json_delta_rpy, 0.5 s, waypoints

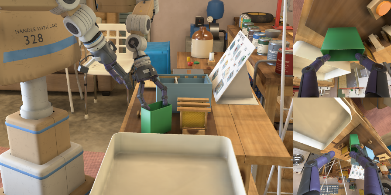R 475 -74 265, 26 48 -84, -88 47 0, 37, tips 0 -27 146, 0 26 146. L 476 132 121, 45 -18 -88, 35 94 -1, 66, tips 0 43 146, 0 -39 146. Base. Camera 1049 -942 608, -46 81 -35, 87 49 0

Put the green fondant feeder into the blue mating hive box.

{"right": {"position": {"x": 0.9, "y": 0.4, "z": -0.3}, "rotation": {"roll": -0.1, "pitch": 0.0, "yaw": 0.0}, "thumb": {"thumb_x": 0.0, "thumb_y": 0.9, "thumb_z": -0.5}, "index": {"index_x": 0.0, "index_y": -0.2, "index_z": 0.1}}, "left": {"position": {"x": -2.2, "y": 6.6, "z": 35.3}, "rotation": {"roll": 1.1, "pitch": 0.2, "yaw": 2.0}, "grip": 1.00, "thumb": {"thumb_x": 0.0, "thumb_y": 34.8, "thumb_z": -7.1}, "index": {"index_x": 0.0, "index_y": -50.6, "index_z": -13.0}}}
